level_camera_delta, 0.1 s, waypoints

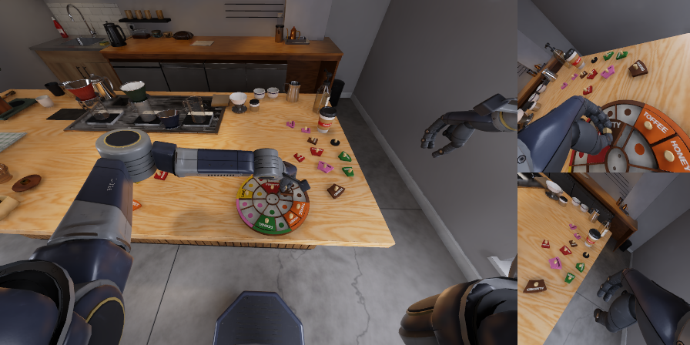R 476 316 356, 0 100 0, 3 0 100, 20, tips 15 29 124, 24 64 125, 6 64 125, -10 40 66, -21 39 60. L 97 520 376, 0 100 0, -60 0 -80, 6, tips 15 -35 125, 24 -56 125, 6 -56 125, -10 -40 65, -21 -39 58. Base. Camera 1537, 0 76 65, 100 0 0

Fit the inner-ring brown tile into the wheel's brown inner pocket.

R500500500500500500499t500500500i500500500m500500500r500501500l500500500 L500519499500500500497t500498500i500501500m500502500r500501501l500500500 B499500500
